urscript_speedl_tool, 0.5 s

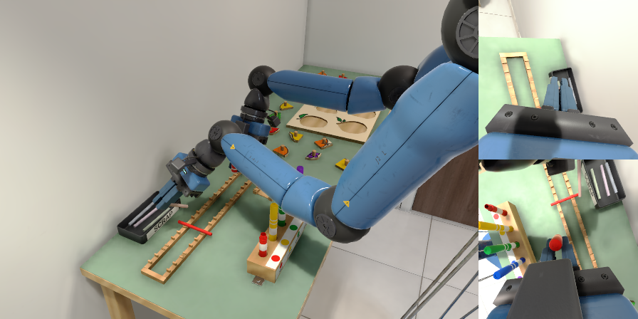R -10 558 829, -29 88 -37, -78 0 62, 17. L -191 581 714, -69 71 -12, -53 -39 75, 7. Base. Camera 707, -1 54 84, 100 1 0

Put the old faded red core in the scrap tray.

speedl(in_tool([0.000, 0.000, 0.000, 0.00, 0.00, 0.00]), a=5) # right
rq_move(255) # right
speedl(in_tool([-0.019, 0.086, 0.160, 0.29, -0.81, -0.58]), a=5) # left
rq_move(243) # left
set_base([0.000, 0.000, 0.000])
